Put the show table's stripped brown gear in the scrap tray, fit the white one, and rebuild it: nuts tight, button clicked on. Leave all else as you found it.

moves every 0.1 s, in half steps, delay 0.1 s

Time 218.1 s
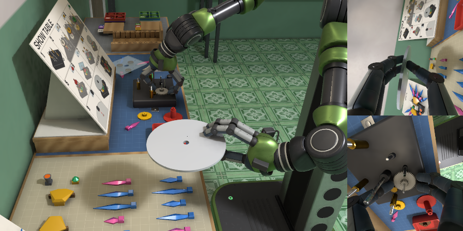C534 R492653507497600500598503483042t500470629i512529631m488529631e580564544 L521617400409483536484598507000t500509644i512493646m488494646e598563448

R502432500
R501420496
R487420468500502498500
R472430436500504498500
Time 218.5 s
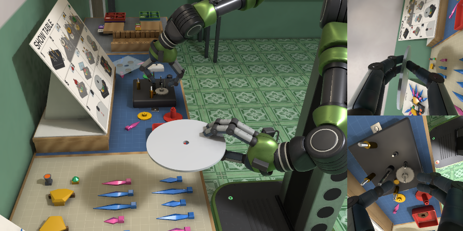C534 R492644507497600500598503483043t500469629i512530631m488530631e582564545 L521617400409483537484598507000t500509644i512493646m488494646e598563448

R454454403500504498500
R448480388500506498500
R449520392500506498500
R457554408498506498500
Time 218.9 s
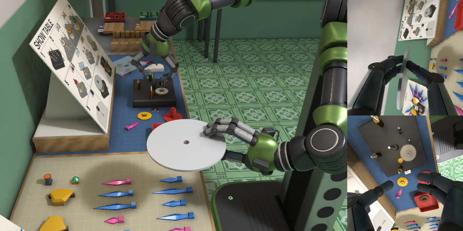C534 R485636494498600500598502480043t500469629i512530631m488530631e573563539 L522617400409483536484598507000t500509644i512493646m488494646e598563448

R473582440498506498500
R487594468498506498500
R496584489498506498500
R500566498
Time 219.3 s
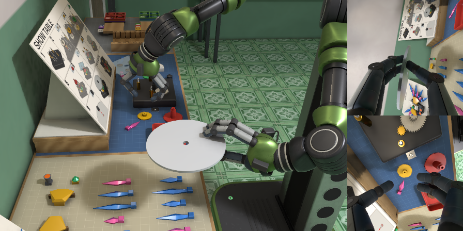C534 R479647481500600501597500477043t500469629i512530631m488530631e559559527 L521617400409483536484598507000t500509644i512493646m488494646e598563448

R502538500
hold
hold
hold
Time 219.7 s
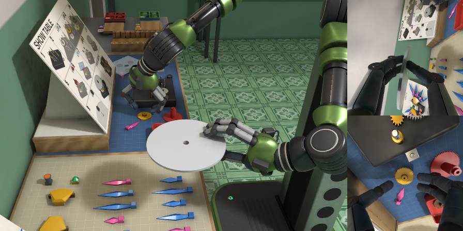C534 R479656481500600500597500475043t500469629i512530631m488530631e554556523 L521617400409483536484598507000t500509644i512493646m488494646e598563448

hold
hold
hold
R501500504500502500500
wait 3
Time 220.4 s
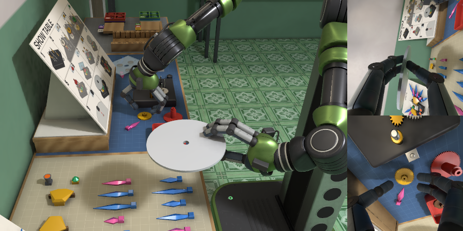C534 R479656481500600500597500474043t500469629i512530631m488530631e554556523 L521617400409483536484598507000t500509644i512493646m488494646e598563448

R500514500
R500528500
R500530500
R502522500
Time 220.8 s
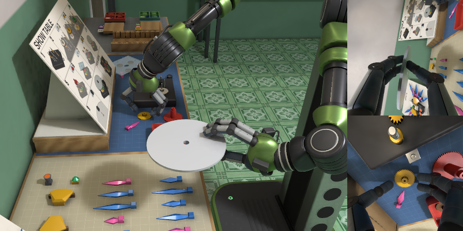C534 R479659481501600500597500474043t500469629i512530631m488530631e553555521 L522617400409483536484598507000t500509644i512493646m488494646e598563448

R502512502
hold
hold
Rt500504500i500496500m500496500
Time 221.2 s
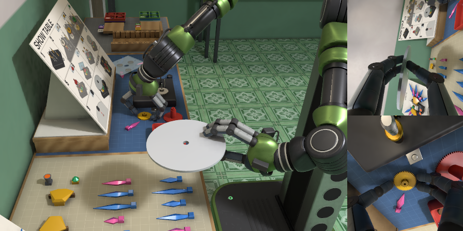C534 R479661481500600500597500474043t500469629i512530631m488530631e550553519 L521617400409483536484598507000t500509644i512493646m488494646e598563448

Rt500505500i500495500m500495500
Rt500505500i500495500m500495500
R502498500t500505500i500495500m500495500
Rt500505500i500495500m500495500
